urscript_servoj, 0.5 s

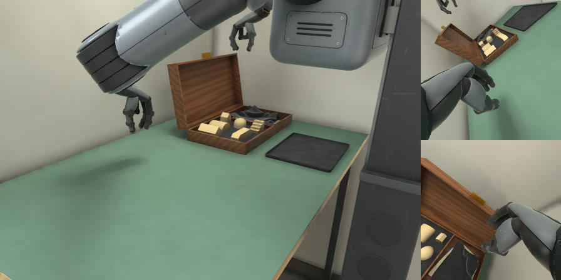R joints -1 56 22 105 58 -78 1, 511 -541 1088, -1 0 -100, 100 -2 -1, 40, tips 17 19 123, 26 75 125, 6 75 125, -13 40 67. L joints 45 33 -54 86 81 -62 -46, 550 8 901, -1 0 -100, 3 100 0, 30, tips 17 -24 123, 26 -70 125, 6 -70 125, -13 -40 67. Torso joints 761. Base. Camera -128 745 1224, 48 -81 -34, -85 -52 4
servoj([-0.0213, 0.9794, 0.3834, 1.8263, 1.0177, -1.3678, 0.0158]) # right
rq_move(148) # right
set_thumb([0.017, 0.019, 0.123]) # right
set_index([0.026, 0.075, 0.125]) # right
set_middle([0.006, 0.075, 0.125]) # right
set_ring([-0.013, 0.040, 0.067]) # right
servoj([0.7862, 0.5741, -0.9403, 1.5033, 1.4169, -1.0786, -0.8064]) # left
rq_move(176) # left
set_thumb([0.017, -0.024, 0.123]) # left
set_index([0.026, -0.070, 0.125]) # left
set_middle([0.006, -0.070, 0.125]) # left
set_ring([-0.013, -0.040, 0.067]) # left
set_torso([0.761])
set_base([0.000, 0.000, 0.0000])

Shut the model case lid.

servoj([0.1862, 1.0222, 0.2163, 1.7620, 0.9766, -1.3924, 0.1241]) # right
set_thumb([0.017, 0.018, 0.123]) # right
set_middle([0.006, 0.076, 0.124]) # right
servoj([0.7855, 0.5751, -0.9402, 1.5057, 1.4164, -1.0784, -0.8051]) # left
rq_move(177) # left
set_thumb([0.017, -0.023, 0.124]) # left
set_index([0.025, -0.070, 0.125]) # left
set_base([0.000, 0.000, 0.0001])
